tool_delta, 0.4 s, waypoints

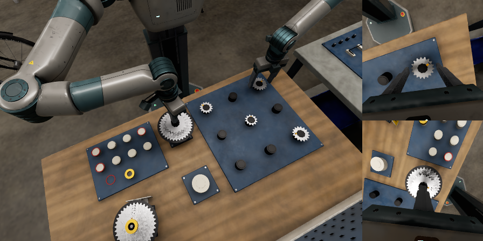R -66 648 315, 3 100 -4, -56 5 82, 0. L 346 759 557, 0 100 0, 97 0 26, 92. Base. Camera 799, -5 90 43, 100 6 0

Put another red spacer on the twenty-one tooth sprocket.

R500500500 L500500500500500500460 B500500500
